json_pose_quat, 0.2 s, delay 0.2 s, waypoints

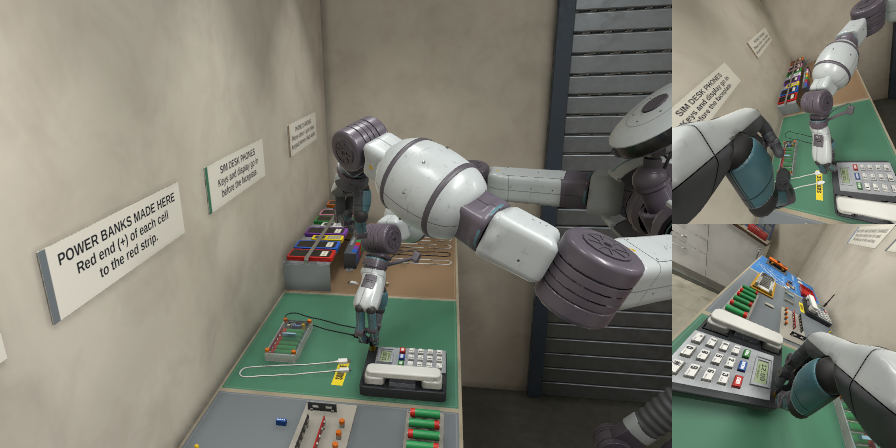R 780 123 70, -1 -1 -100, 28 96 -1, 5, tips 20 46 153, 34 70 155, 9 72 154. L 799 247 384, 0 0 -100, -50 87 0, 10, tips 24 -37 133, 26 -80 136, 9 -55 93. Base. Camera 599 1330 773, 20 -93 -31, -98 -20 -4
{"right": {"position": [0.780, 0.123, 0.070], "rotation": [0.002, -0.143, -0.990, 0.007], "gripper": 0.005, "thumb": [0.020, 0.046, 0.153], "index": [0.034, 0.070, 0.155], "middle": [0.009, 0.072, 0.154]}, "left": {"position": [0.799, 0.247, 0.384], "rotation": [0.001, -0.258, 0.966, 0.000], "gripper": 0.010, "thumb": [0.024, -0.037, 0.133], "index": [0.026, -0.080, 0.136], "middle": [0.009, -0.055, 0.093]}, "base": [0.000, 0.000, 0.000]}

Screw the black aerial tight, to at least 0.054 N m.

{"right": {"position": [0.780, 0.125, 0.070], "rotation": [0.000, -0.361, -0.932, 0.005], "gripper": 0.000, "thumb": [0.022, 0.054, 0.150], "index": [0.033, 0.066, 0.153], "middle": [0.009, 0.069, 0.153]}, "left": {"position": [0.799, 0.247, 0.383], "index": [0.026, -0.080, 0.135], "middle": [0.009, -0.054, 0.092]}}
